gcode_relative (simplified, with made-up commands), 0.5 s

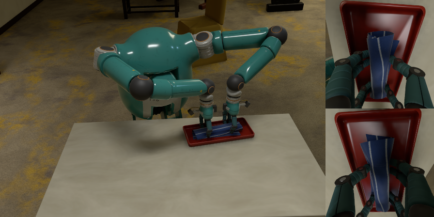R 317 156 829, 1 2 -100, -100 9 0, 38, tips 0 -28 146, 12 27 147, -12 27 147. L 327 268 830, -1 -4 -100, 100 -10 -1, 38, tips 0 28 146, 12 -27 147, -12 -27 147. Base. Camera 1359 -266 1721, -81 17 -56, 25 97 -6

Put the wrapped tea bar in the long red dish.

T1 G91 G1 X-1.6 Y0.7 Z-2.7 A0.3 B0.1 C0.1 S56.0
T1 M100 (thumb) 0.0 -15.4 1.6
T1 M100 (index) 0.0 11.8 0.9
T1 M100 (middle) 0.0 11.6 0.8
T2 G91 G1 X-1.4 Y-0.3 Z-3.1 A0.0 B0.0 C0.0 S56.0
T2 M100 (thumb) 0.0 14.2 1.7
T2 M100 (index) 0.0 -11.3 1.4
T2 M100 (middle) 0.0 -12.6 1.2
